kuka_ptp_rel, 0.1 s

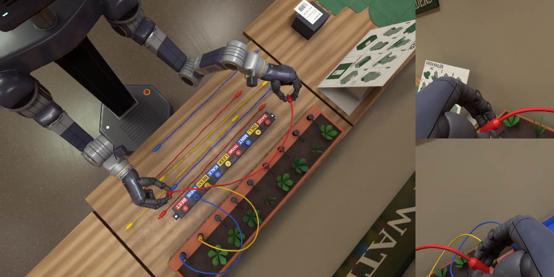R joints 0 46 -14 108 -5 -80 76, 618 -108 1138, 68 55 -48, 69 -70 18, 9, tips 15 34 124, 24 58 125, 6 57 125, -10 42 56, -22 42 51. L joints 15 64 0 82 -13 -79 43, 680 393 1151, 64 -4 -76, -48 -79 -37, 9, tips 15 -35 124, 24 -60 125, 7 -59 126, -10 -43 56, -22 -41 51. Torso joints 533. Base. Camera 690 -20 1932, -13 16 -98, 71 70 2

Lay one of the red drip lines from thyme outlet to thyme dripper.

R: PTP_REL {A1 -0.98, A2 1.57, A3 1.05, A4 -4.63, A5 -1.62, A6 2.98, A7 3.31}
R: GRIP(0.0)
L: PTP_REL {A1 -3.32, A2 -1.71, A3 -0.26, A4 -0.92, A5 -4.67, A6 3.77, A7 8.32}
L: GRIP(0.0)
